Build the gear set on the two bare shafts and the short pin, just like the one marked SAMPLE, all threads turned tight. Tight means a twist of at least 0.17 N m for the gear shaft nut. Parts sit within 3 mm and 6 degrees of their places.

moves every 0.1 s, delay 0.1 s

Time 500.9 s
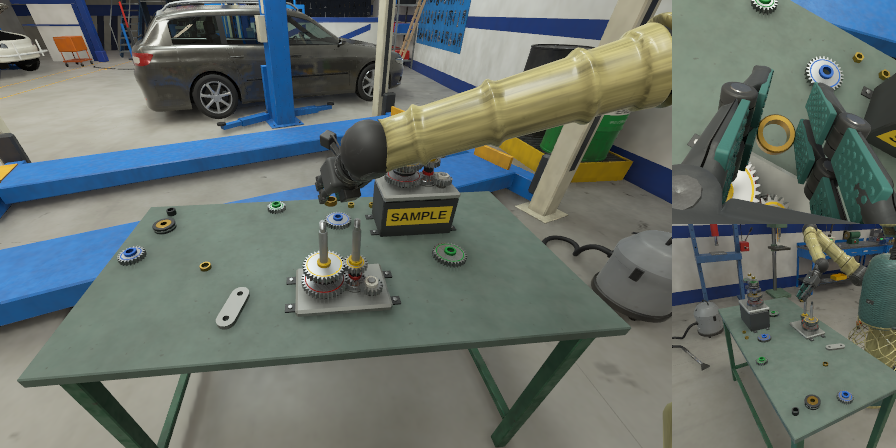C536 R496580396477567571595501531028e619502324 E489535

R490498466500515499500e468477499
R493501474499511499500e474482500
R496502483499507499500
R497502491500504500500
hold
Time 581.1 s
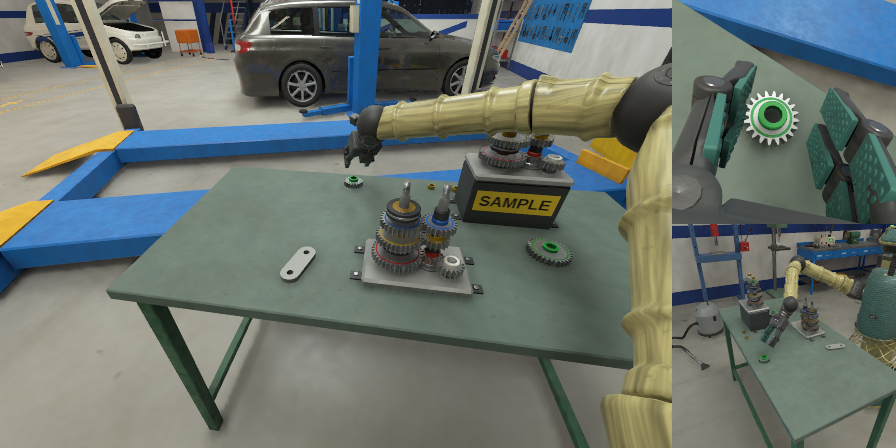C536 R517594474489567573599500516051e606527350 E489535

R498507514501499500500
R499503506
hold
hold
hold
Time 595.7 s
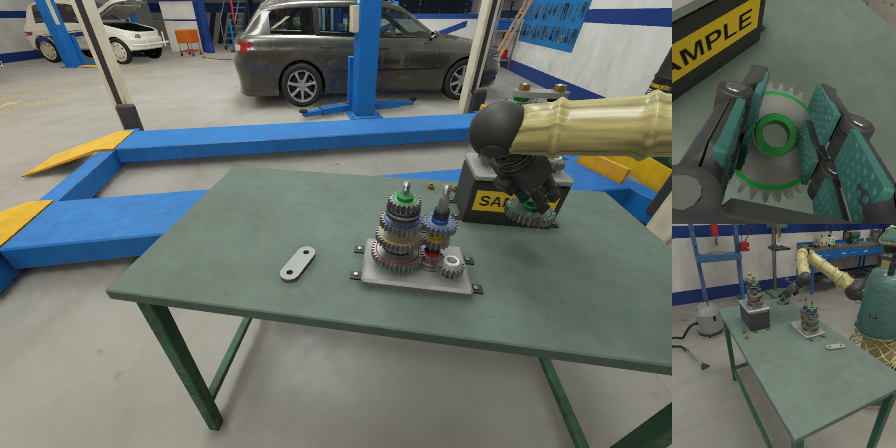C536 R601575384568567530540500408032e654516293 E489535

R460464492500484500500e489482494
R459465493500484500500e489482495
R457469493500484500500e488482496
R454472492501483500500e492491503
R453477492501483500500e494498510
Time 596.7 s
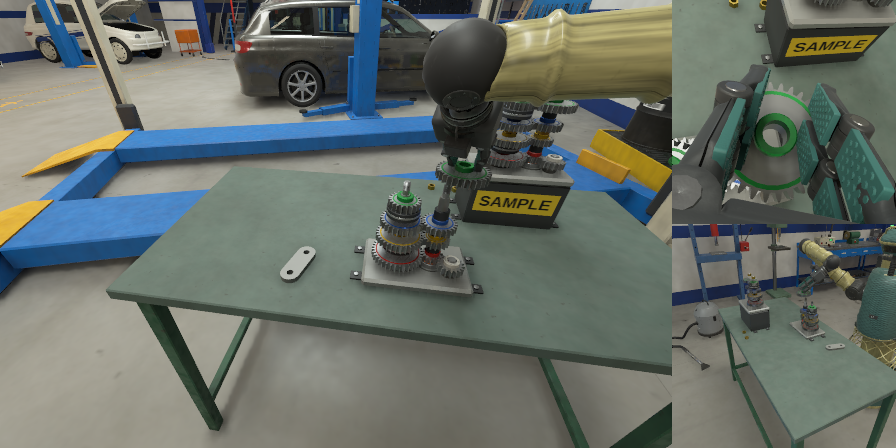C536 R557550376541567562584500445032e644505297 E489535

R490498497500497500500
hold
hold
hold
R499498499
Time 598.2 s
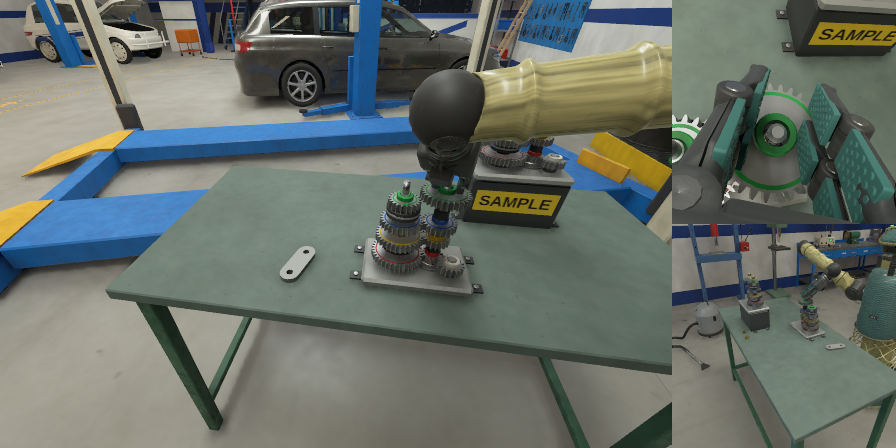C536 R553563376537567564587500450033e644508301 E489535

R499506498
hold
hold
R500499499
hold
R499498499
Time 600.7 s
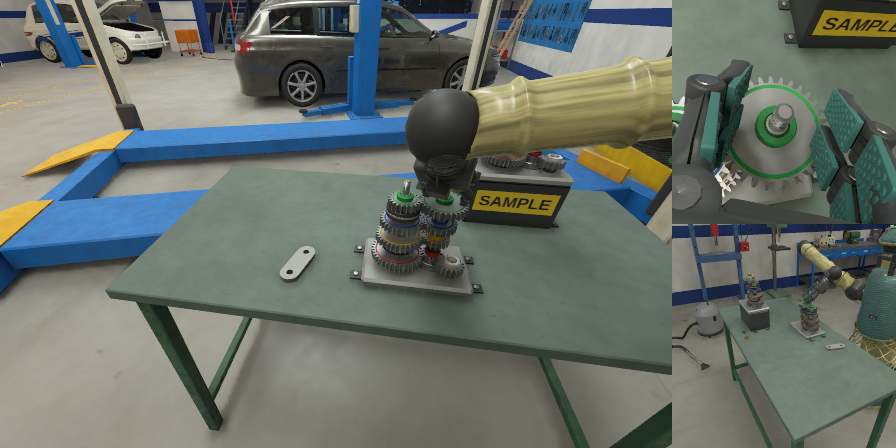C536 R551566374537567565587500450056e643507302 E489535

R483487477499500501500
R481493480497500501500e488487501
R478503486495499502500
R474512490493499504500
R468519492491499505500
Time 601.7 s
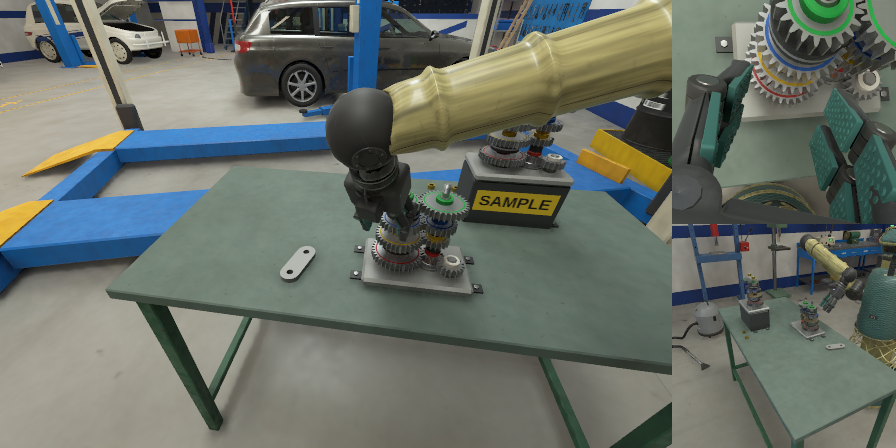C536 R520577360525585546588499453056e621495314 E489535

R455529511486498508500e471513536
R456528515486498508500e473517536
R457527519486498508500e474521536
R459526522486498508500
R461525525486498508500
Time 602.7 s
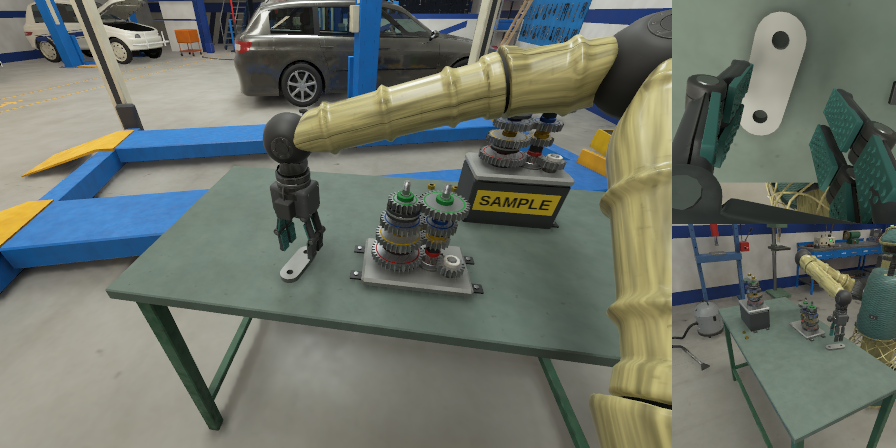C536 R480602378502600502591499457056e592514348 E489535

R495503503
hold
R500500500500500500500
hold
R500501500500500500507
R500505500
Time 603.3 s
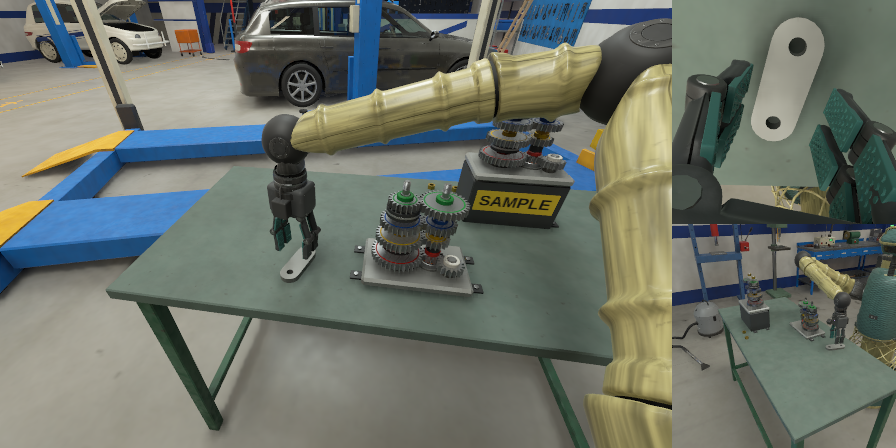C536 R478604380500600500591500458056e590516351 E489535

R500511500
R500521500500501500500
R500527500e498512508
R500523500e499512507
R501515500
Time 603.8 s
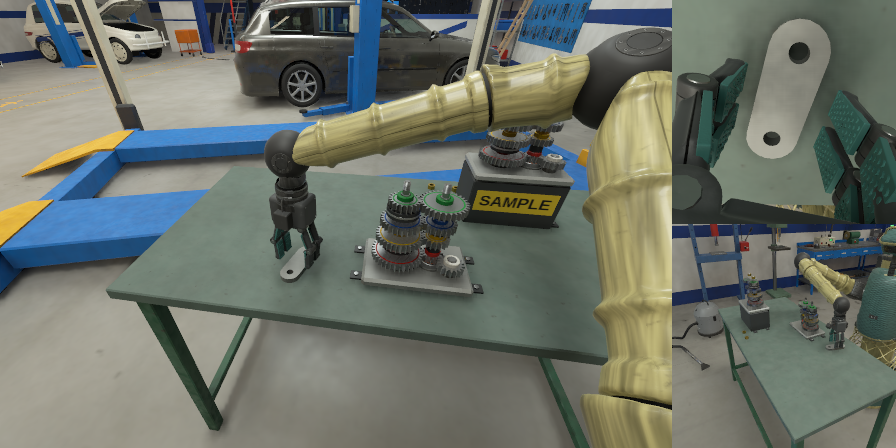C536 R478612380500600500590500457063e590520353 E489535

R500507499
hold
hold
hold
R500500500500500500471
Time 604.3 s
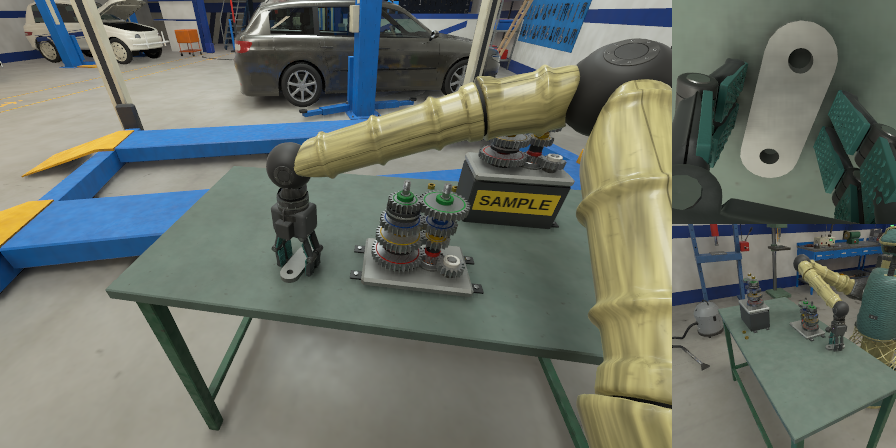C536 R478616380500600500590500457063e589521354 E489535

hold
hold
hold
hold
hold
R499497500
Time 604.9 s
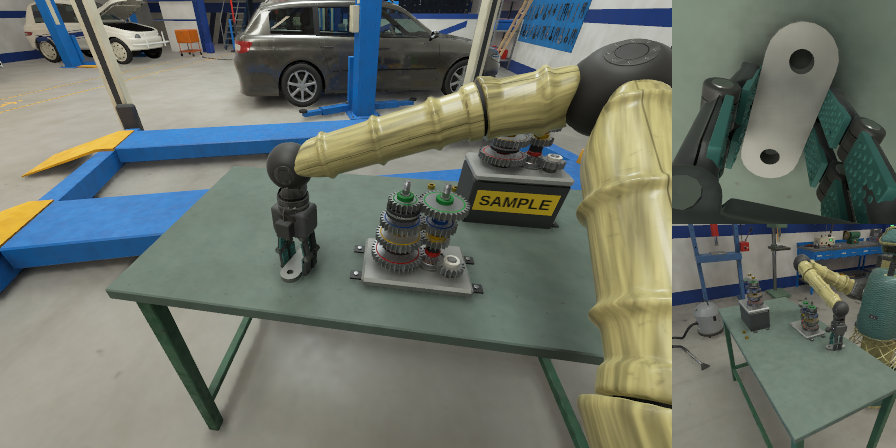C536 R478616380500600500590500457043e589521354 E489535

R499492500
R501482499500501500500
R504472499500503500500
R508465500500506500500e511487489
R513463500500510499500e516486486
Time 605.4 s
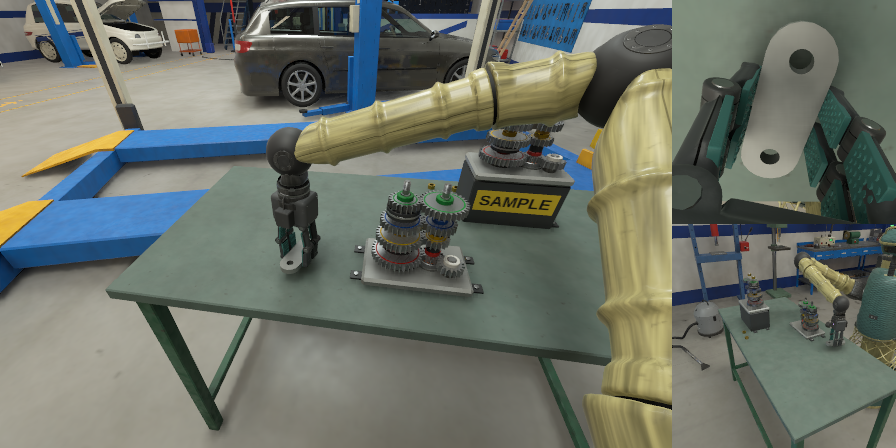C536 R479607380500600500589500454043e591518351 E489535

R518461500500514500500e518484482
R521458499500517500500e520482479
R522455499500519499500e519481478
R523455500499519499500
R523456500499519499500
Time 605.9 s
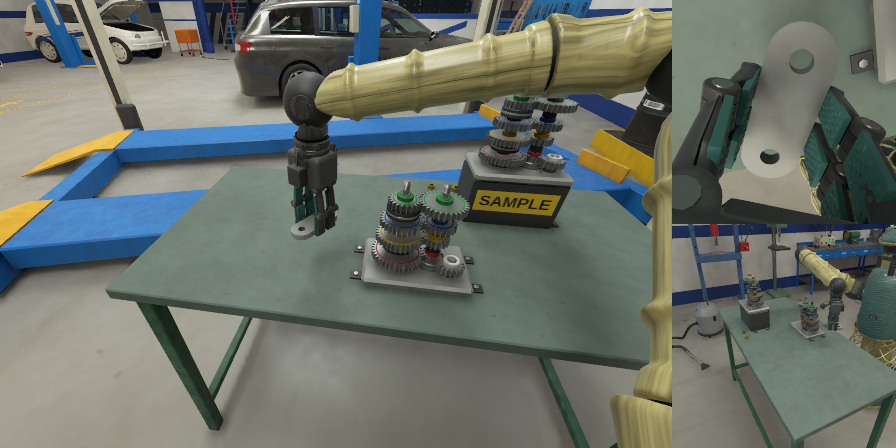C536 R490585379500600501572500430043e601509341 E489535

R524456499500519499500
R526458499500519499500e519486477
R529461500500520500500e522490477
R534467500500521500500e523492476
R538472499500521499500e525495475
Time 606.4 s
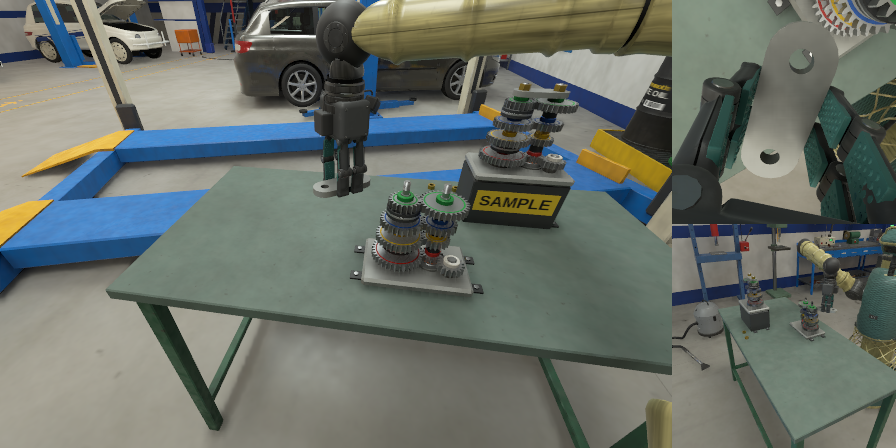C536 R505563379499600500542501409043e612501328 E489535

R541479498500521499500e527498476
R544487499499521499500e530502476
R546495499499520499500e531507477
R547501499500519499500e532512478
R544504499500517499500
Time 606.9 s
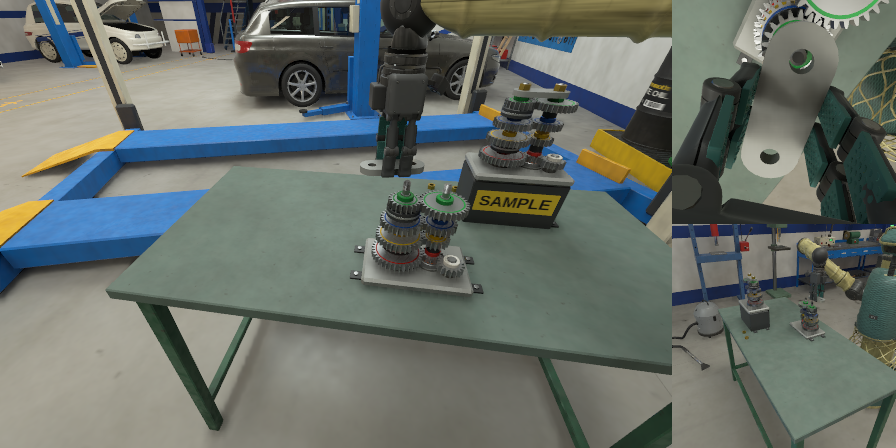C536 R528555378500600500505500400043e628501315 E489535

R537505499500514499500
R527504499500510499500
R517503500500507499500
R509502500500504499500
hold
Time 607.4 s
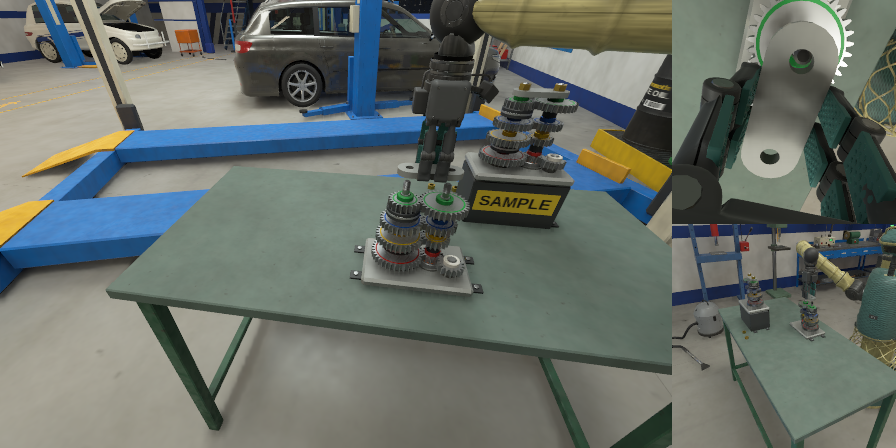C536 R544558378500600500484500401043e639507306 E489535

hold
hold
hold
R498503498
R496506497
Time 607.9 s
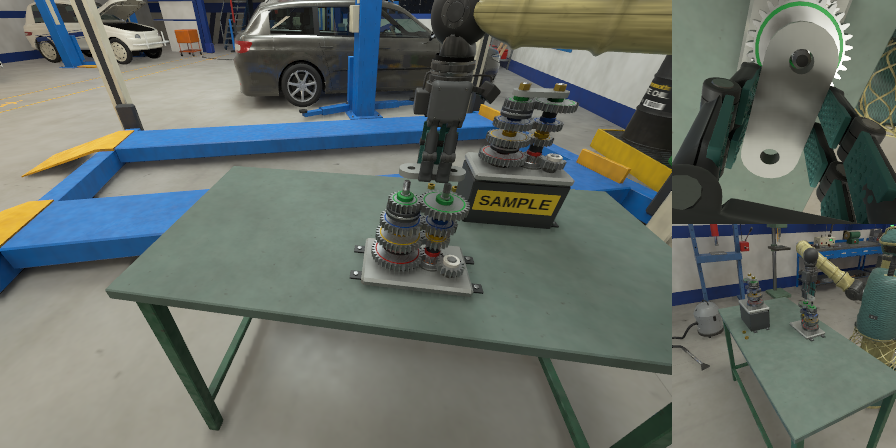C536 R544558378500600500483500401043e640507306 E489535

R497508498
R498508499
R499508499
R500508499e503506503
R500510500
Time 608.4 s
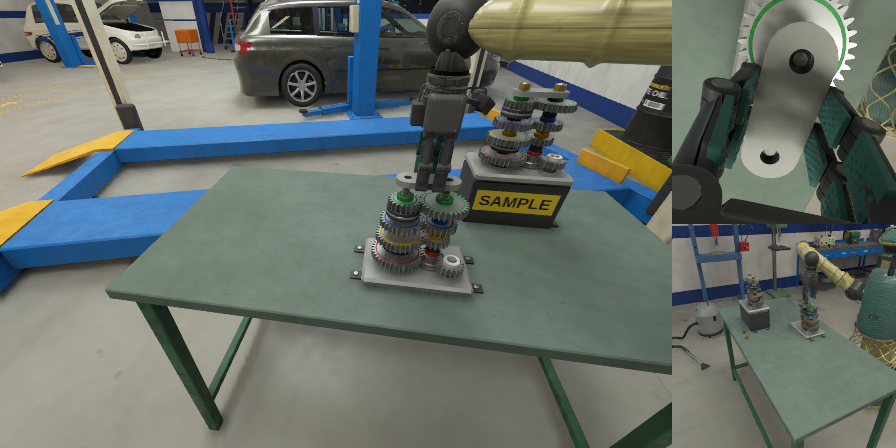C536 R543562377501600500483500401043e640508307 E489535

R500511500
R499510500
R499508499
hold
R500500500
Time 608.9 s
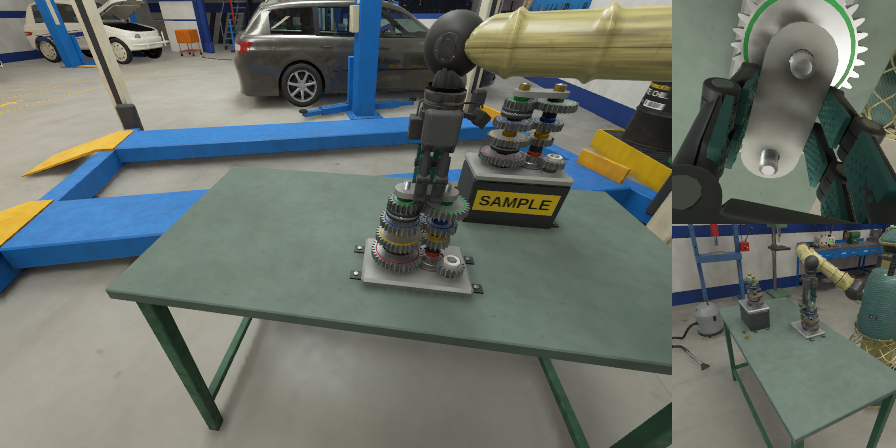C536 R543568377500600500483500401044e641510308 E489535

R500500500
hold
R500500500500500500512
hold
hold
hold
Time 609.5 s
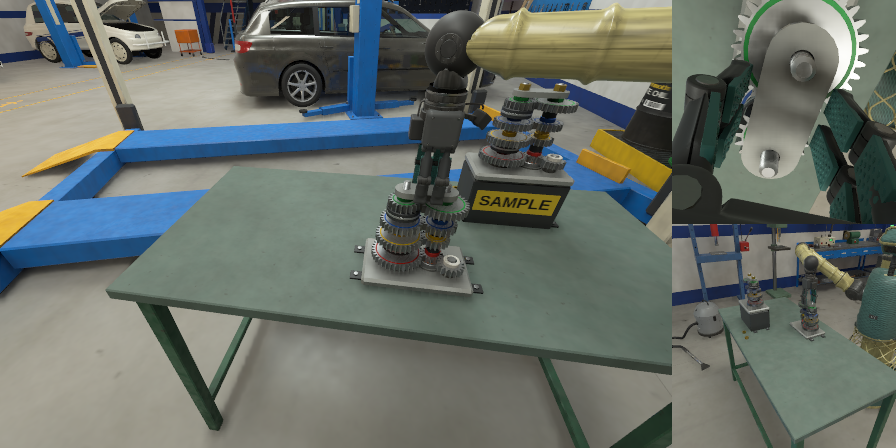C536 R543568377500600500483500401056e641510308 E489535

hold
hold
R499494500
R500488502
R503481509500499498500
R507479517499498496500
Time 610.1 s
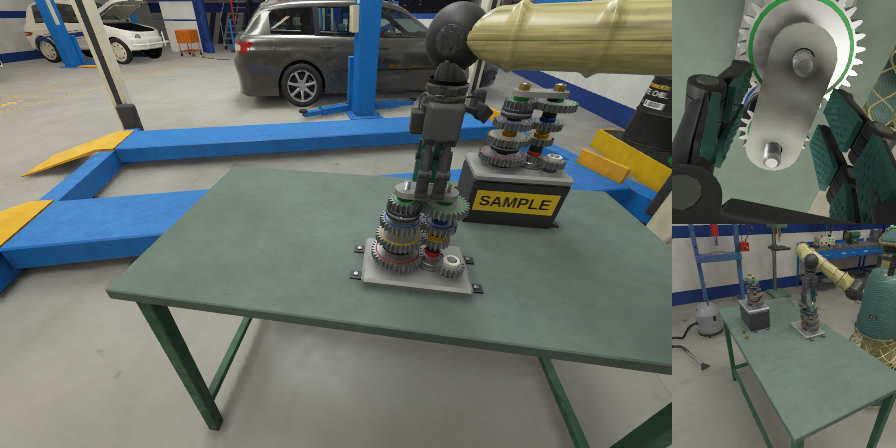C536 R544564378501600500483500401056e641509308 E489535

R510485528499497495500e486493511
R513496536499496493500e484496516
R517507543499496492500e481498520
R518514547500495490500e479499522
R518519547500494490500e478501524
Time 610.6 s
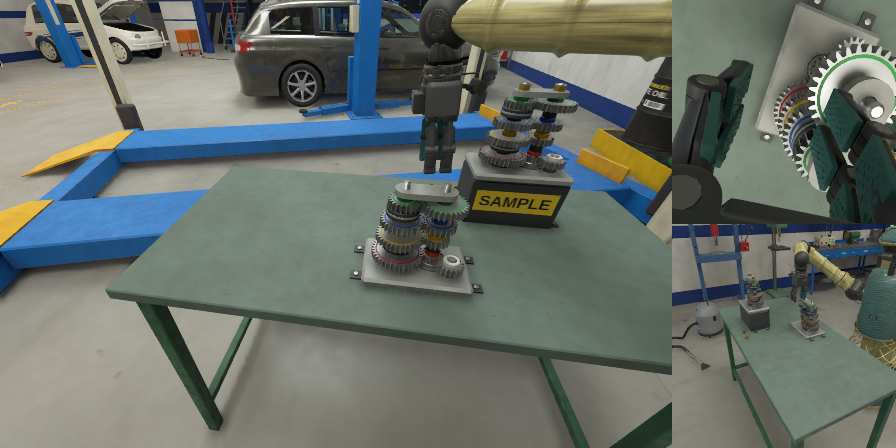C536 R551561396512599498490499401056e633506314 E489535

R519522547500495490500e478502524
R519525548501495490500e478504525
R519526549501494490500e477506526
R519526549501494490500e476508526
R519527549502494489500e475510526
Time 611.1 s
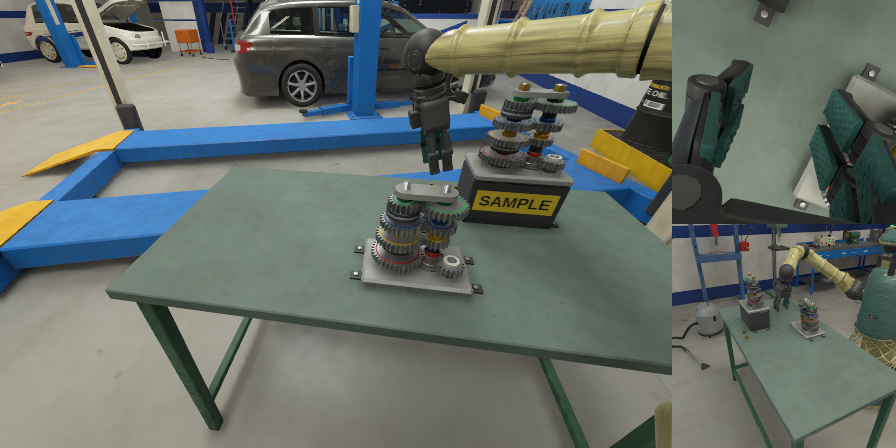C536 R562574422529596499500499400056e621508328 E489535

R520527549502494489500e475512526
R520527550502494489500e473513527
R519527551502494489500e472515527
R519527551503493489500e472518527
R519527550503493490500e473520525
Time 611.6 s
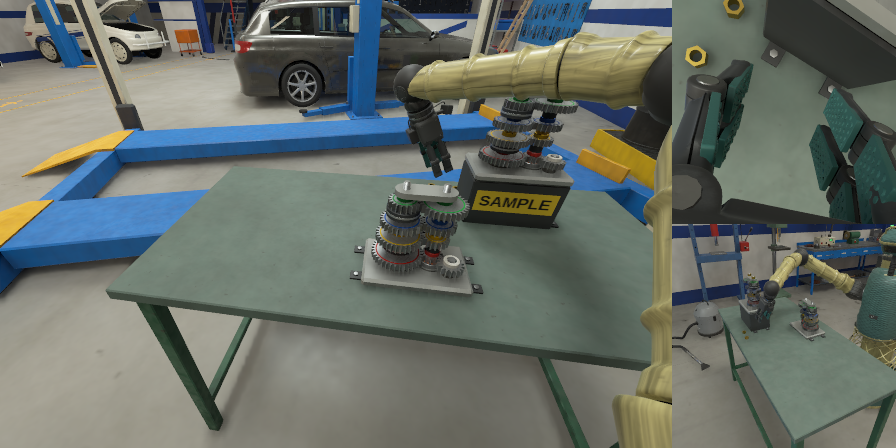C536 R573588449547588503510499400056e606515343 E489535

R519525547503494490500e473522524
R516522541503495491500e476521521
R513518534503495493500e481518517
R509511524503496495500e487512511
R505506514502498496500e492508506
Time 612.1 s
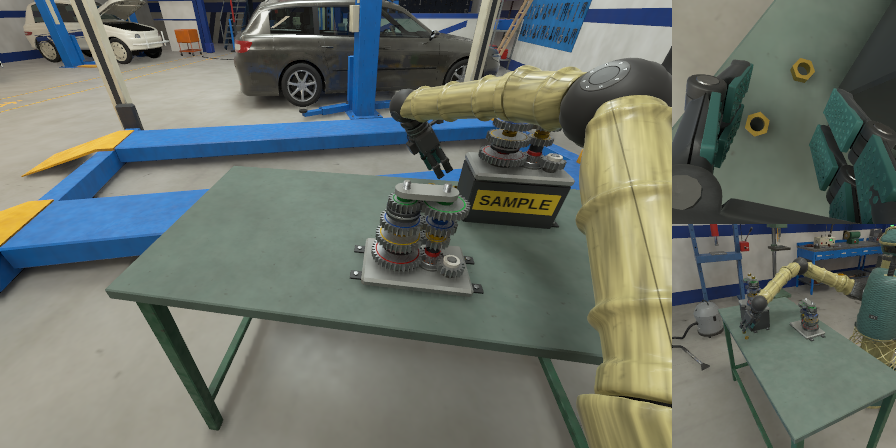C536 R582599470559580510519499402056e592527355 E489535

R502503506
hold
R500499500501499500500
hold
R499500499500500500484
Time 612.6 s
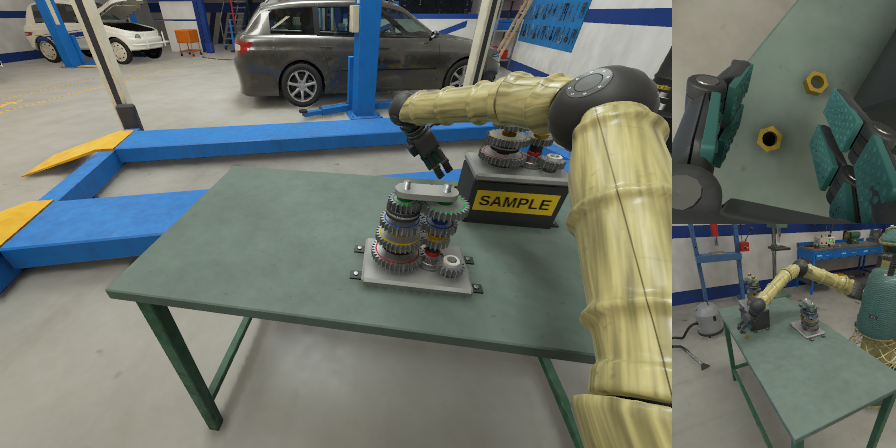C536 R583601473561579512520500402056e590529357 E489535

R500505499
R500511500
R500519500
R499525499
R499522499
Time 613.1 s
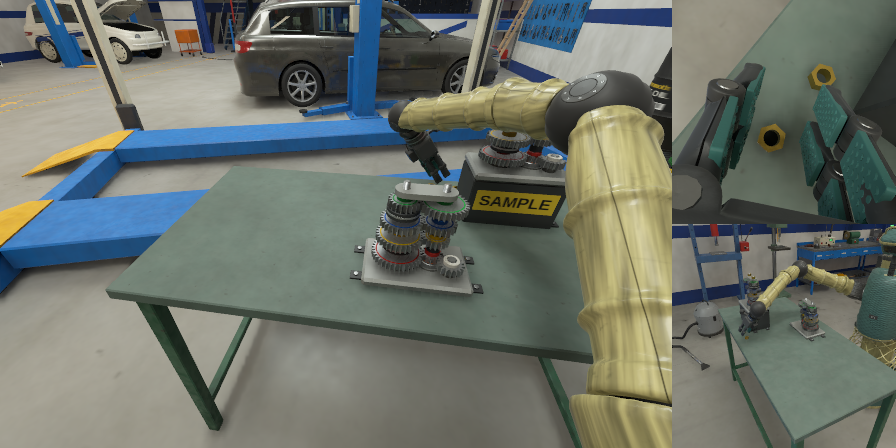C536 R583607473561579512520500402040e590530358 E489535

R499514499
R499505499
hold
R500500500
hold
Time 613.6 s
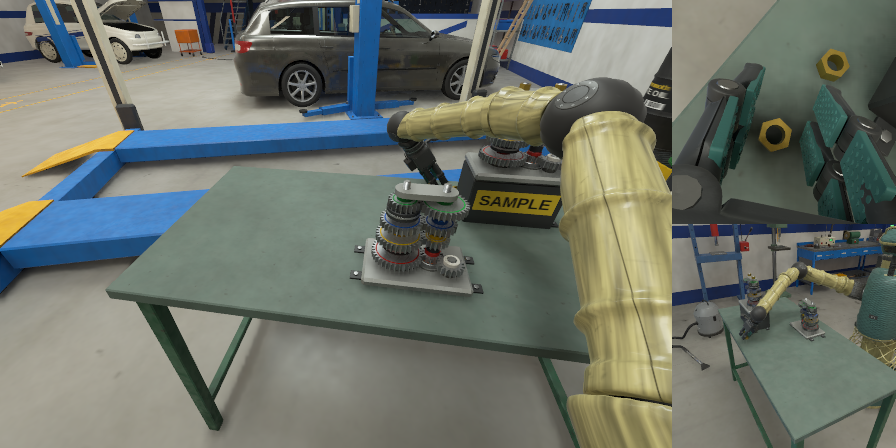C536 R583612473561579512520500402040e590533359 E489535

R500500500500500500471
hold
R499499499
hold
R500498500
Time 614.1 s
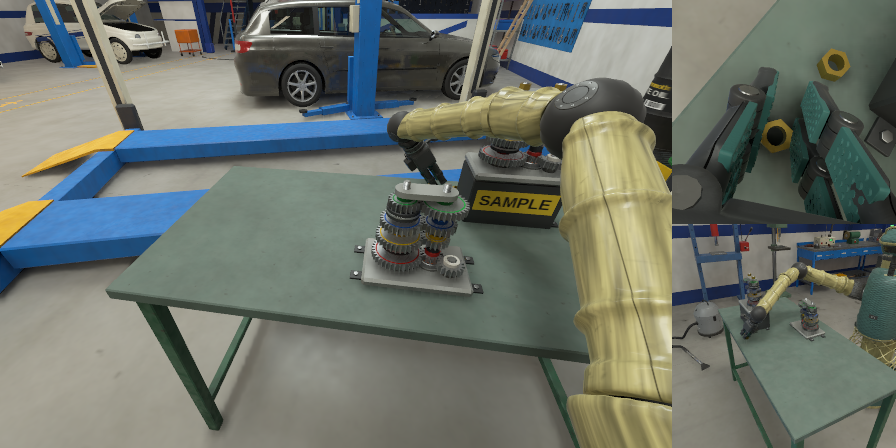C536 R582613473561579512520500402021e590533359 E489535

R500493500e503500499
R499487499
R497479495500499500500
R494472489500497500500
R489471480500495500500e514477484
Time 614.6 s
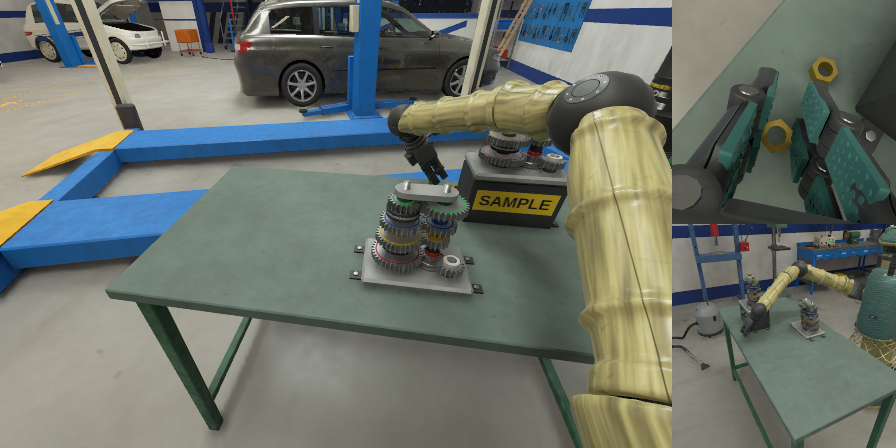C536 R582606471560579513521500402021e591531357 E489535

R485475472500493500500e519475480
R482477464500491500500e522472476
R479474457499490500500e524471472
R476472453499490500500e523472471
R476472454499489500500e522474471
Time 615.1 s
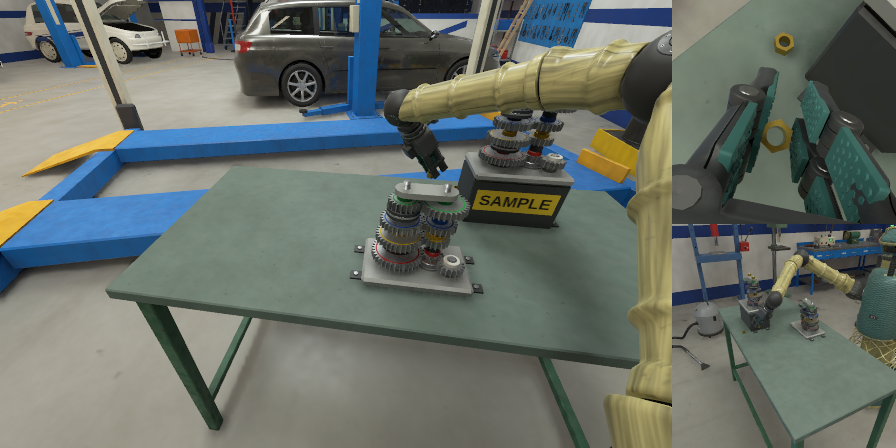C536 R573592454558578523537501407021e602516346 E489535

R476472453499489501500e521476471
R476472453499489501500e519479471
R476472453499489500500e517481472
R475473453499489500500e515482473
R476472453499489500500e515484474
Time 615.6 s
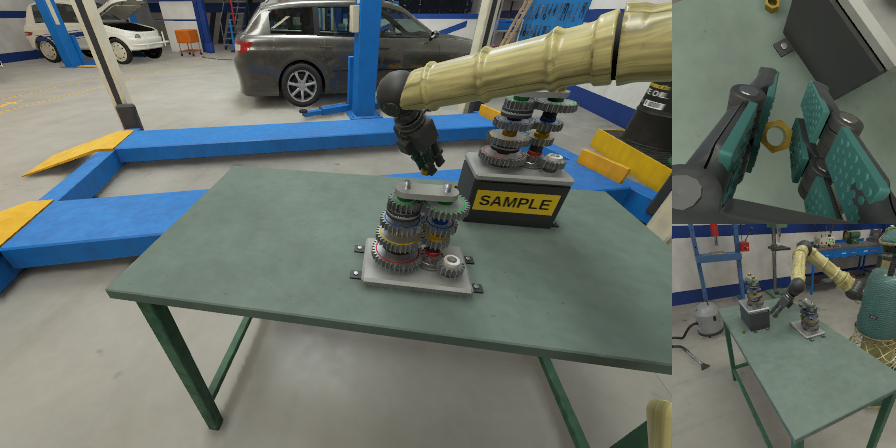C536 R560577428551578536556501417021e613503329 E489535

R476472453499489500500e514486475
R476473454499489500500e512486475
R475473453499489500500e510487475
R475474453499489500500e510488476
R475475453499489500500e509489477
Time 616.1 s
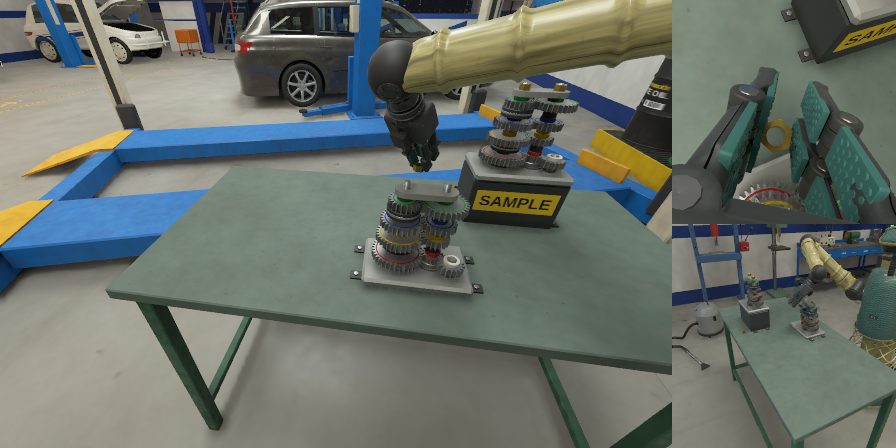C536 R546563403543578546573501431021e620495315 E489535

R475479452498489500500e508490479
R475483452499489500500e507491480
R478489458499490500500e505493485
R482495466499492500500e507501495
R488500477499494500500e508508504
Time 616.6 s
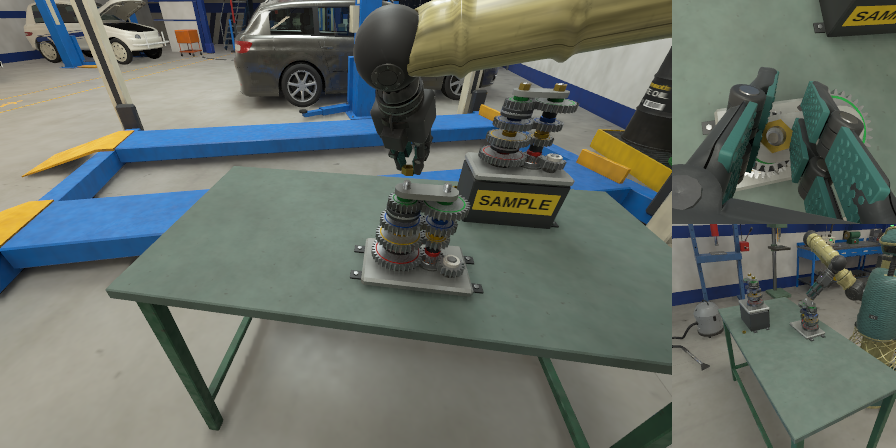C536 R534554379533578553585500447021e624490304 E489535

R493503487e506510507
R496502494499499501500
hold
hold
hold
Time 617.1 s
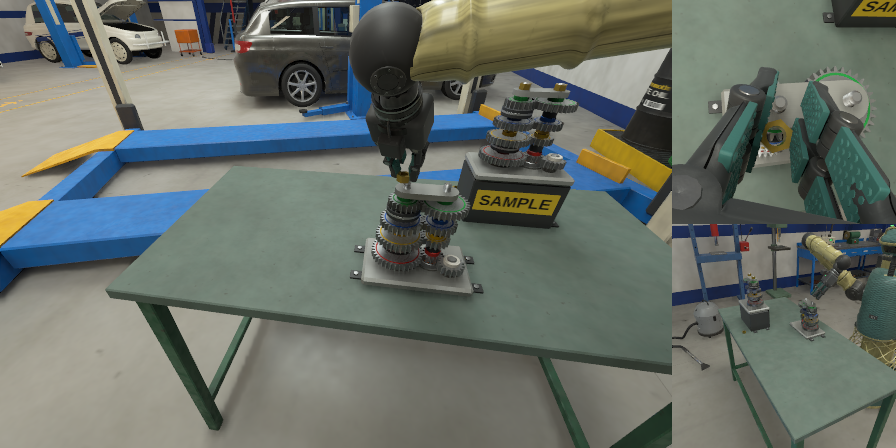C536 R531554374530579554587500451021e627493305 E489535

R502501505
R505502509
R508504514
R508504516
R505506511
